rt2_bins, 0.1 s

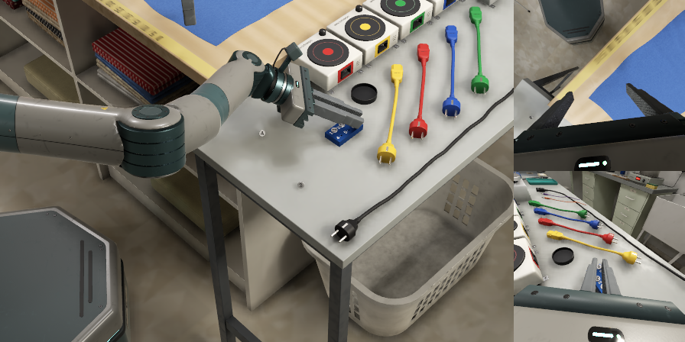R 854 -163 32, 85 -7 -53, -8 -100 0, 11. L 550 162 129, 0 0 -100, 0 100 0, 128. Camera 546 -1374 1235, 6 67 -74, 99 -13 -4

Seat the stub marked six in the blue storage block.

0 128 128 127 128 128 128 202 128 128 128 128 128 128 0
